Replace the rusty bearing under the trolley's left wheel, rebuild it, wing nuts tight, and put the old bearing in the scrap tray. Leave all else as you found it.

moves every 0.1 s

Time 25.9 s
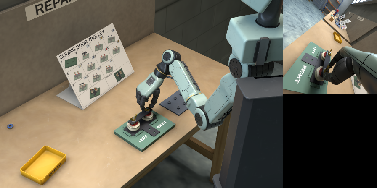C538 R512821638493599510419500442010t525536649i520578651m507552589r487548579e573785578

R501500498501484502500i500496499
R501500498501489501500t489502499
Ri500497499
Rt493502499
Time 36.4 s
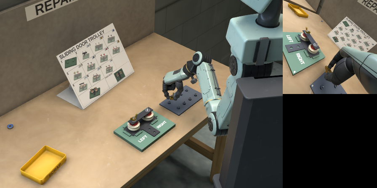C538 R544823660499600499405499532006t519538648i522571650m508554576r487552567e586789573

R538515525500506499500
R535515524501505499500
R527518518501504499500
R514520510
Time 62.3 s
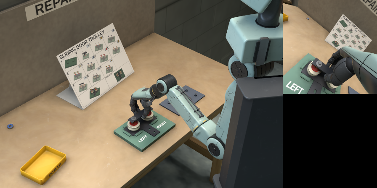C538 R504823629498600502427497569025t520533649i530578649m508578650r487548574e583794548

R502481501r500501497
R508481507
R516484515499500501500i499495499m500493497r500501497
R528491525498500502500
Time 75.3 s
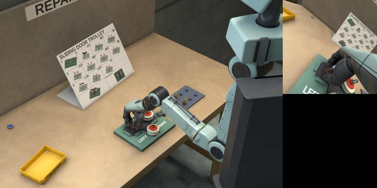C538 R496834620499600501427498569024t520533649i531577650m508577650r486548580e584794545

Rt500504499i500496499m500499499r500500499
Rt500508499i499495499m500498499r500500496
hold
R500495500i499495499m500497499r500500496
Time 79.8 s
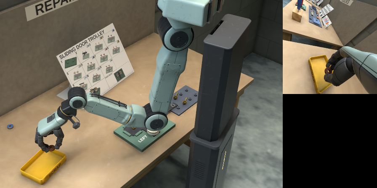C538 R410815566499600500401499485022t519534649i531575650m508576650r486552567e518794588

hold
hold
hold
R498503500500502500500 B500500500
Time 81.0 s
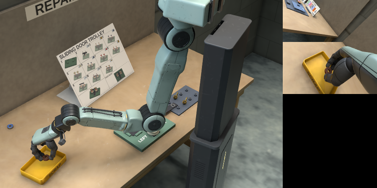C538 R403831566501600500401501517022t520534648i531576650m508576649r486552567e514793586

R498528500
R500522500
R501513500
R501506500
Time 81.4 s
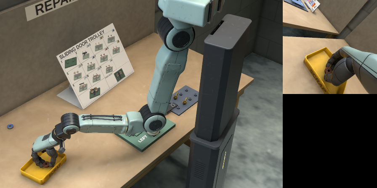C538 R402840565500600500402500517022t520534649i531576650m508576649r486552567e515793586

R501502501500501500500
hold
R500501500
Rt500508498i499496499m500497499
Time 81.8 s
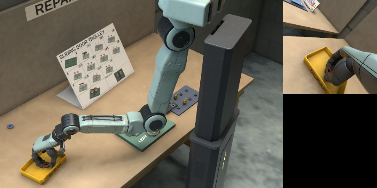C538 R402840566500600500402500518022t520534649i531576650m508576649r486552567e515793586

Rt500503500i500499500m500499500
R500500500t500499500i500501500m500501500
hold
Rt500499500i500501500m500501500
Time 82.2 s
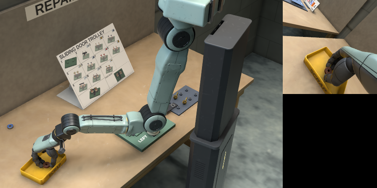C538 R402840566500600500402500518025t520533649i531577650m508577649r486552567e515793586

Rt500499500i500501500m500501500
Rt501497500i500503500m500503500
R500496500t501495500i500505500m500504500
R500490500t501495500i500504500
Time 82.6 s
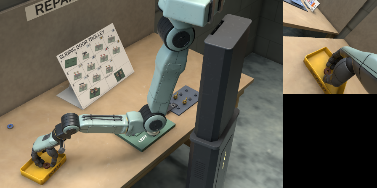C538 R402840566500600500402500518030t520530649i531580650m508580649r486552567e515793586

R500482500t500499500i500503500r500498504
R500476500t499501500m500501500r500499506
R500479500r500499506
R500486500t499501500r500499507
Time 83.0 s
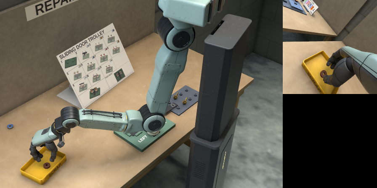C538 R402831566500600500402500518034t520529649i531583650m508582650r486550574e514793586

R500493500r500499506
Rr500499505
hold
hold
Rt500499500i500502500
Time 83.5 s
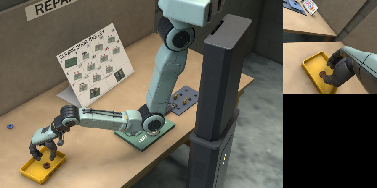C538 R402830566500600500402500518034t520529649i531583650m508582650r486549579e514793586

Rt500490502i498512503m499492496
Rt499475502i494527502m498475473
Rt500466500i491534499m499472454
Rt501472498i494529496m500484453
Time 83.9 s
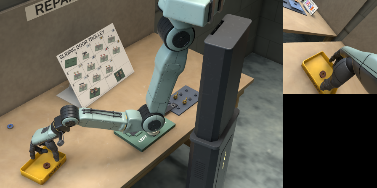C538 R402830566500600500402500518065t519501651i524615652m507554612r486549579e514793586

Rt500480496i494516496m501495468
Rm501499486
Rm501499494
Rt500498500
Rm500500499
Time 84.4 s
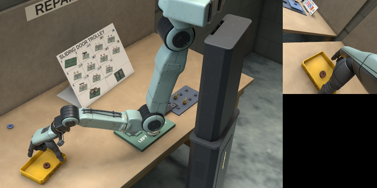C538 R402830566500600500402500518082t519487647i520625648m508553590r486549579e514793586

hold
hold
R496500505t500503501i500492502
R491500511500502500500t500507501i500488501
R485500518500504500500t500510501i500487501
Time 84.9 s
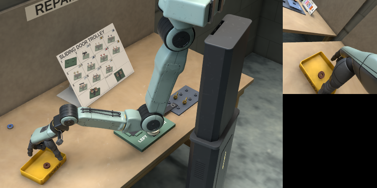C538 R401830567500600500402500519079t519488648i520620650m508553590r486549579e512792586

R481501523500505501500t500511500i500489500
R479501526501505501500t500510500i500490500
R479500527501505501500t500510500i500489496
R479500526500505501500t500510500i500489491
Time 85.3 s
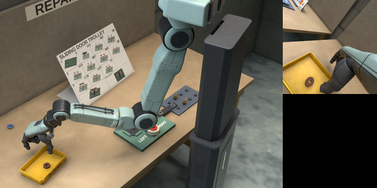C538 R392830579500600500404499527055t519503649i520602649m508553590r486549579e506791587

R479501526500505501500t500510496i501490485
R479501526501506500500t501511489i502491484
R479501526501506500500t502510484i501497492
R479500526501505501500t502508484i501497496
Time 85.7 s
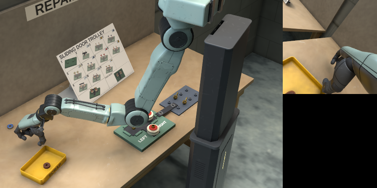C538 R384830589500600500406500534036t520516642i522590632m508553590r486549579e497788589

R479501527501505501500i501497499
R479502526500505501500t501505496
R479503526500505501500t500504499
R480503526501505501500t500500502i500498500
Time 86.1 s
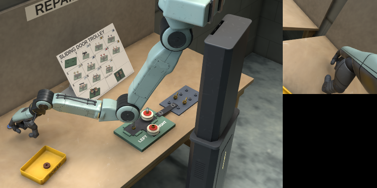C538 R373832602499600500409499542026t522524629i523587631m508553590r486549579e488784592

R479504526501506501500t499501501i500496499m500500498r500500498
R479504526501506501500t500500499i499500500m500499500r500499500
R479504525501505501500t501502498i500501500m500500501
R480504526500505501500t501501499m500500501r500500501
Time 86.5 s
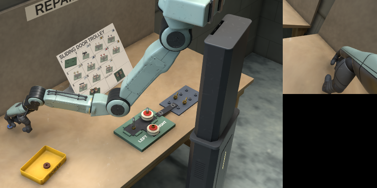C538 R365833612499600501412498548024t522525629i522585630m508552589r486548579e479779595

R480504526500505501500
R479504526501505502500
R479505525501505502500
R480507524501505501500
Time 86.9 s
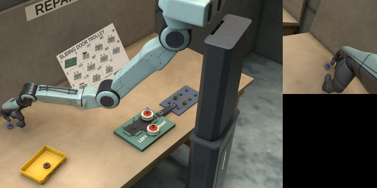C538 R355836625498600502417497555024t522526629i522586630m508552590r486549579e469771600

R483510522501505501500
R489512513
R496513504
R500508500
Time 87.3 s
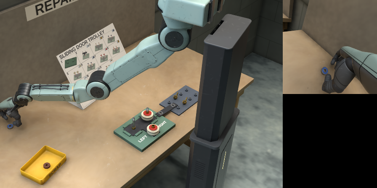C538 R350841632498600502419497559024t522526629i522586630m508552590r486549579e461763603

hold
hold
R499502498
R498504495
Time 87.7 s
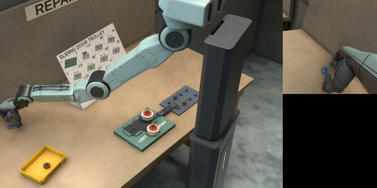C538 R350841631497600503419496559024t522526629i522586630m508552590r486549579e460763603

R498505495
R499507496
R499507498
R499506500
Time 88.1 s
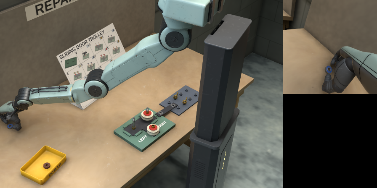C538 R349845630497600503419496559024t522526629i522586630m508552590r486549579e458761602

hold
R500501500499501500500
R500500500
R500500500500500500500
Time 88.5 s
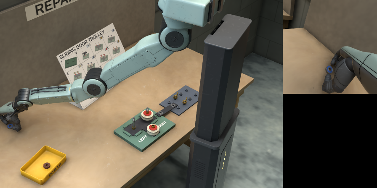C538 R349846630497600502420497560024t522526629i522586630m508552590r486549579e457759602

hold
Rt500502500i500498500
Rt500505500i501495500
hold
Rt500504500i501495500
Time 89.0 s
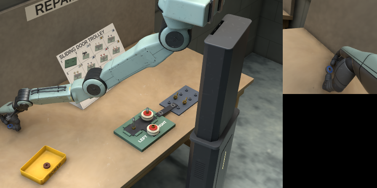C538 R349846630497600502420496559018t523530629i523582630m508552590r486549579e457759602

Ri500495500
Rt500502500i500495500
Rt499502500i500495500
Rt500503500i499500500
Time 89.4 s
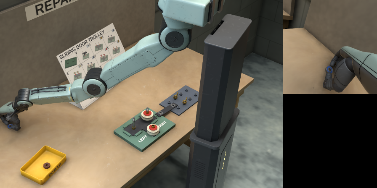C538 R349846630497600502420496559012t522533629i523576631m508552590r486549579e457759602

Ri500501500
Rt500501499i500498499m500500499
R500500500t500501499i501495499m500500496r500500497
R500495500
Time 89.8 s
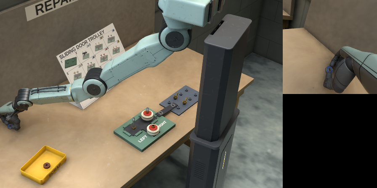C538 R349845630497600502420497559011t522533629i524576631m508552587r486549578e457759602

R500489500t501504499i501495499m500500496r500500496
R500481500t500504498m500500496r500500497
R501475500i501495498m500500496r500500497
R500472500m500500496r500501497
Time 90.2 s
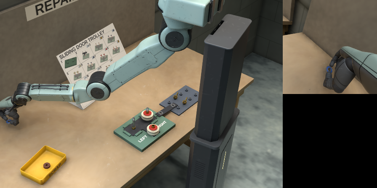C538 R349836630497600502420496559011t523534629i524576631m508552582r486549574e461763602

R500473500m500500496r500501497
R500478500
R500487500m500501497r500501497
R500494500t500503499r500501497
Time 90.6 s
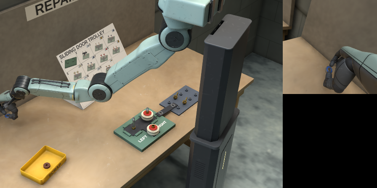C538 R349828630497600502420496559011t523534629i524576631m508553578r486550570e463765601

Rt500501499i500496498m500501500r500501499
Rm500500502r500500501
Rm500499503r500499503
Rt500502499m500499503
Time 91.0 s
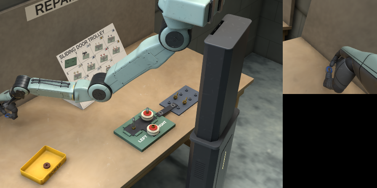C538 R349828630497600502420497559011t523534629i523576631m508553580r486550571e462765601

B495500498
B487500495
B477500491
B468500488
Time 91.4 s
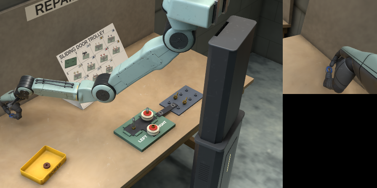C538 R356829630498600502421497561011t523534629i523576631m508553581r486550572e467765600

R503497499 B460501485
B454501482
B448501481
B444501479
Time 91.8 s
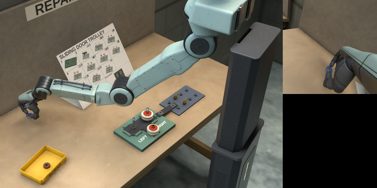C538 R377828630497600502424497565011t523534629i523576631m508553581r486550572e485765594

R501499500 B441501477
B440501477
B440501477
B442501477
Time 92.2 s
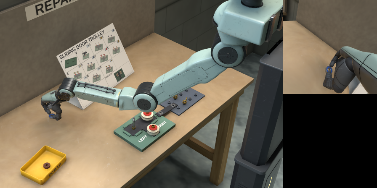C538 R400828629497600502429496570011t523534629i523576631m508553581r486550572e509765585

B445501478
B450501480
B456501484
R499501500 B463501487
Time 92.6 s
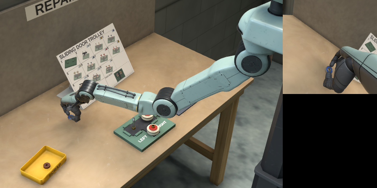C538 R425828626497600503433496575011t523534629i523576631m508553581r486550572e528765576

B472500490
B481500493
R498501501 B491500496
hold
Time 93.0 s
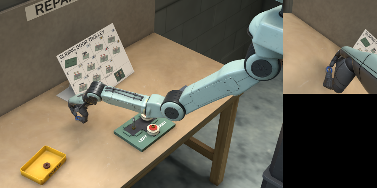C538 R432828624497600503435496576011t523534629i523576631m508553581r486550572e536765572

hold
hold
hold
hold
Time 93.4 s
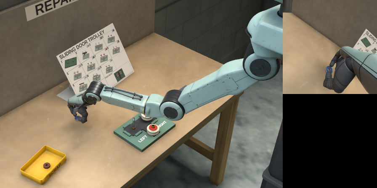C538 R431828625498600503435496576011t523534629i523576631m508553581r486550572e536765572

hold
hold
hold
R506499500
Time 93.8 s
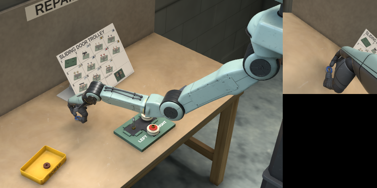C538 R431828625498600503435497576011t523534629i523576631m508553581r486550572e536765572

R514496499
R525494498500499500500
R534492498500498500500
R541492499500498500500t499502498i501496498r500500501
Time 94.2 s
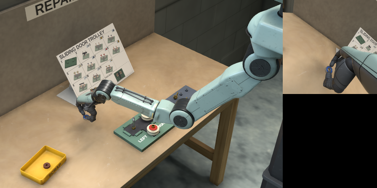C538 R443825624497600503433496574011t523534629i523576631m508553581r486550572e546774570

R544491498500498499500t499503498r501500500
R547491498499498499500i501495498m500500499r500501499
R550490498499497499500t499504498m500501498r500501498
R552490498i501494497m500501497r500501497
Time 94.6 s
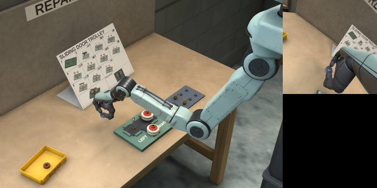C538 R464820623497600503431496572011t522534629i524576631m508553580r486551571e563785566

R552490498500498499500m500501497
R551491497500497499500
R551492497499497499500
R547496498499498498500
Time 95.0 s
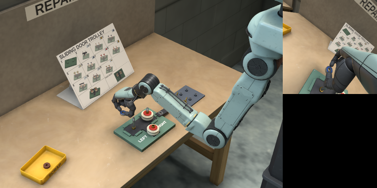C538 R487817621496600503428495569012t522534629i524576631m508554578r487551569e580791560

R539502499
R525508499499499499500
R511512500
R502510501t500503499i501495498r500500499
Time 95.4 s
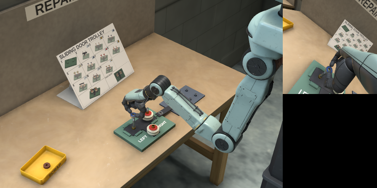C538 R496820621497600502427497569012t522534629i524576631m508554578r487551569e589793556

R500505500500500499500t500501499i501496498m500499501r500500501
Rm500499502r500499502
Rm500499503r500499503
Rt500502499m500500503
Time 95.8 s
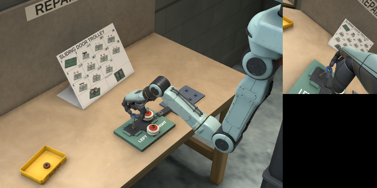C538 R496821621498600502427497569011t522534629i524576631m508553580r487550571e589793556

R500500501
R500502502
R501504501
R501505500
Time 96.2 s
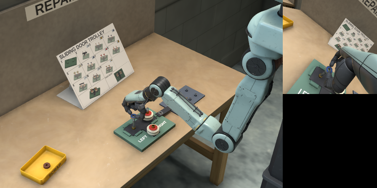C538 R496822621498600502427497569011t522534630i524576631m508553581r487550572e589793556

R501506500
R500508500
R500513500
R500519500
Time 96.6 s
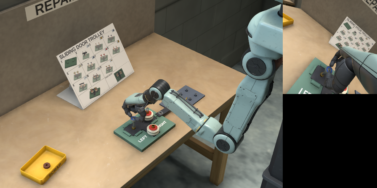C538 R496827621498600502427497569011t522534630i524576631m508553581r487550572e590794555

R500522500
R500522500
R500519500
R500513500
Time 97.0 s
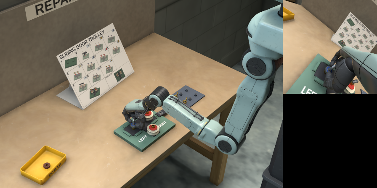C538 R496836621498600502427497568011t522534630i524576631m508553581r487550572e591794554

R500507500
hold
hold
Ri500497499m500500501r500500501
R500499500t500501499i500499499
